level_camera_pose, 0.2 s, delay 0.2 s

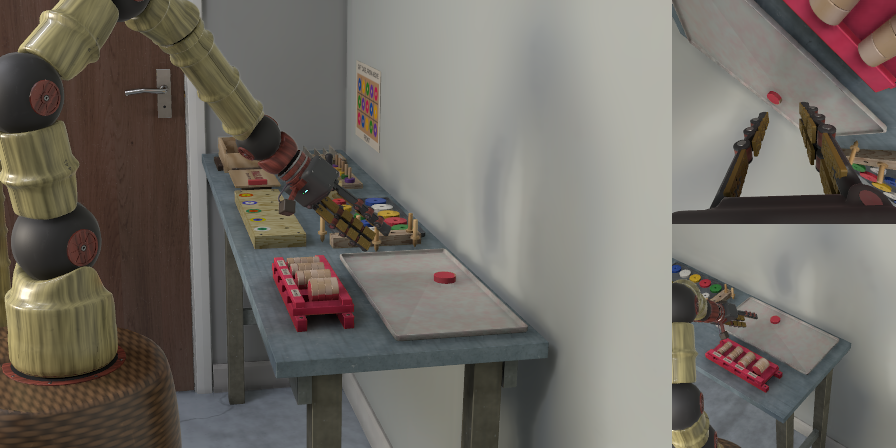R 71 499 1764, 75 65 9, -54 53 65, 46. Base. Camera 600, 0 27 96, 100 -1 0
R518625691575565509446553565046 B500500500

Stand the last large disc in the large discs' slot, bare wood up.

R530627693555584503497498600046
